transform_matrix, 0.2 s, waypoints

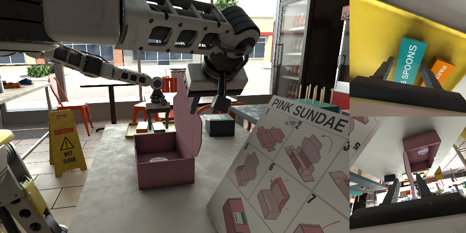R 560 -178 236, 1 69 -72, -100 2 1, 41. L 534 396 21, 0 0 -100, -100 4 0, 69. Base. Camera 385 -688 357, 20 95 -25, 98 -21 -2
right matrix: -0.021 -1.000 0.006 0.560 -0.720 0.019 0.694 -0.178 -0.694 0.010 -0.720 0.236; gripper: 0.041
left matrix: -0.040 -0.999 0.001 0.534 -0.999 0.040 -0.003 0.396 0.003 -0.001 -1.000 0.021; gripper: 0.069
base: 0.000 0.000 0.000

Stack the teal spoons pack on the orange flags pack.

left matrix: -0.040 -0.999 0.001 0.534 -0.999 0.040 -0.003 0.396 0.002 -0.001 -1.000 0.021; gripper: 0.048
